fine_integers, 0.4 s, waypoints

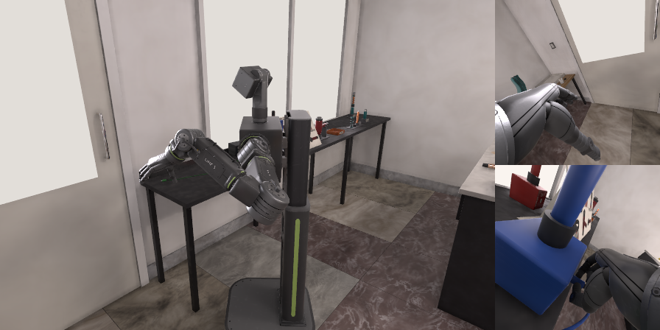R -146 -837 35, 4 -25 -97, -61 -77 17, 1, tips 12 30 90, 15 49 92, 5 37 53, -9 37 47, -18 35 43. L 378 350 351, 17 -30 -94, -98 -12 -14, 81, tips 13 10 103, 18 -89 104, 3 -90 105, -11 -90 102, -24 -88 86. Base. Camera 42 1290 743, 4 -94 -34, -100 -4 -1
-14633,-83679,3543,27587,-9345,1800,94,1191,2969,9034,1511,4899,9224,536,3747,5279,-882,3683,4651,-1838,3546,4255,37754,34974,35129,22098,-20080,5111,8060,1266,1034,10330,1774,-8904,10425,333,-8953,10525,-1055,-9012,10209,-2365,-8788,8574,0,0,0

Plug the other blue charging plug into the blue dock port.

-14646,-83716,3490,27603,-9251,1869,0,1940,4953,7838,2041,2916,7707,534,3745,5288,-911,3620,4719,-1870,3538,4307,37742,34943,35144,22095,-20075,5101,8060,1263,1033,10330,1775,-8904,10426,332,-8953,10525,-1056,-9012,10210,-2365,-8788,8574,-10,9,0
